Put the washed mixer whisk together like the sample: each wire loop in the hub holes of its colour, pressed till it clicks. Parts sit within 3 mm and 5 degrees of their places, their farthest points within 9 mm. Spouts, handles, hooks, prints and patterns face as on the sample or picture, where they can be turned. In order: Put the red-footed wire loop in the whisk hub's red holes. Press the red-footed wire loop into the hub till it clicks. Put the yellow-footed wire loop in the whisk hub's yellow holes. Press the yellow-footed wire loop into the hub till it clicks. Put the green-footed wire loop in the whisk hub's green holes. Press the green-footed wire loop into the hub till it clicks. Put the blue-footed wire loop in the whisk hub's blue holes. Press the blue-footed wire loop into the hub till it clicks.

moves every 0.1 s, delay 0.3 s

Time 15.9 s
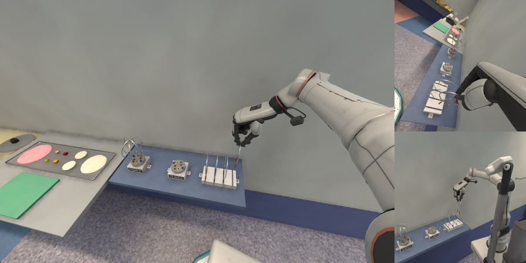C539 R550593359500600500411500545000t521557677i523577679m509563593r486559583l469558575e554533249

R463482505501518500500
R459494506501518500500
R455504506501517500500
R453514507502516500500
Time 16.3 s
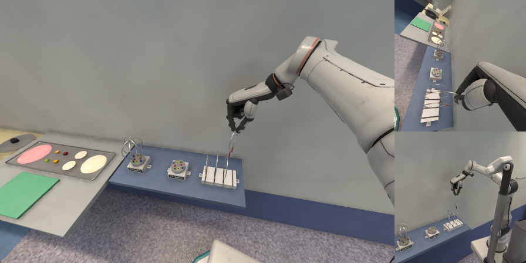C539 R538578361500600499425501566000t521557677i523577679m509563593r486559583l469558575e552533242

R452520507502516500500
R452523506502516500500
R453524506502515500500
R452526506502514501500
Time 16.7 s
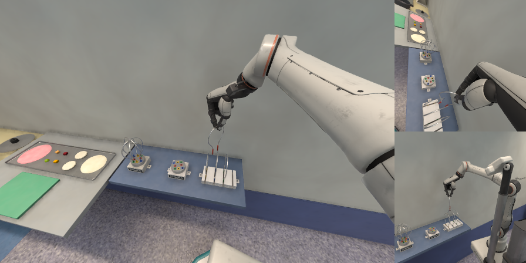C539 R518581364501600499445501583000t521557677i523577679m509563593r486559583l469558575e553533239

R452526506501514501500
R455526506501514500500
R459523506501512500500
R467519504501510501500
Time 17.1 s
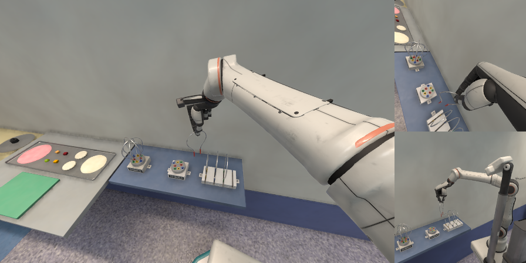C539 R497592367500600499466501594000t521557677i523577679m509563593r486559583l469558575e552533244

R475514503501508501500
R484509502501505500500
R491506501501503500500
R496502499
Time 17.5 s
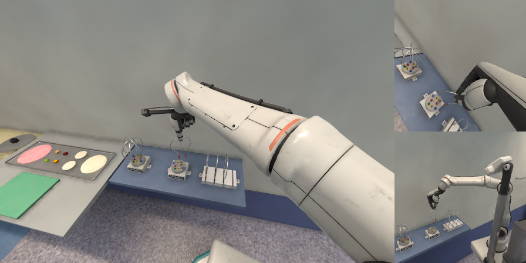C539 R480601369500600499483501599000t521557677i523577679m509563593r486559583l469558575e547534252

hold
R501499499500500501500
hold
hold
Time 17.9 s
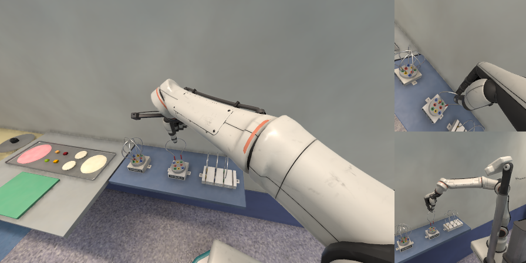C539 R476603370501600500487500599000t521558677i523577679m509563593r486559583l469558575e546534253

hold
hold
hold
R502500500
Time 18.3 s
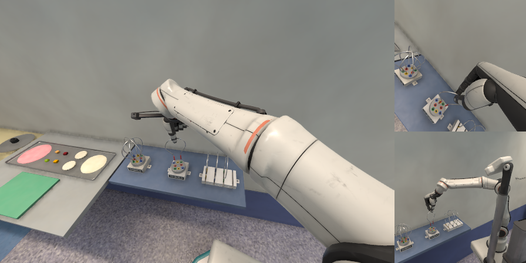C539 R476603370500600500487500599000t521558677i523577679m509563593r486559583l469558575e546534253

hold
hold
hold
R500500499
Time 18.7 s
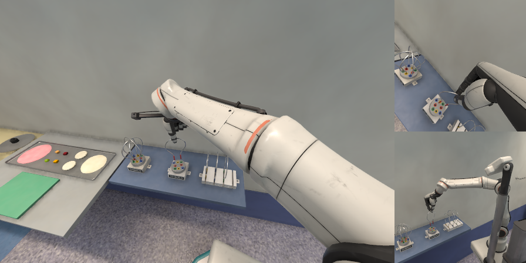C539 R476603370500600500487500599000t521558677i523577679m509563593r486559583l469558575e546534253

R500502499
R500506498500501500500t502505499
R501510498
R500512498
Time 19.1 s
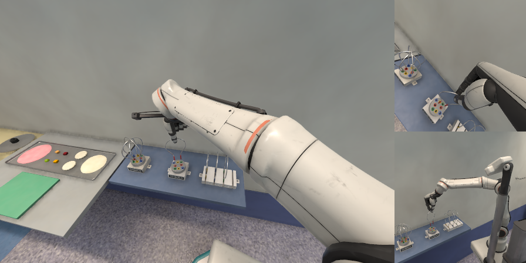C539 R476604370500600500487500599000t521558677i523577679m509563593r486559583l469558575e546534254

R500513498
R500513498500501500500
R501510499
R501506499
